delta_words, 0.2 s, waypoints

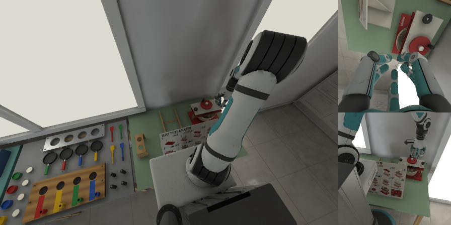R 373 685 539, 0 100 1, 40 -1 92, 30, tips 0 -23 147, 22 -7 147, 14 18 146, -14 19 147, -22 -8 146. Base. Camera 1794, 0 83 56, 100 0 0

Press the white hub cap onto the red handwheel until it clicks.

done
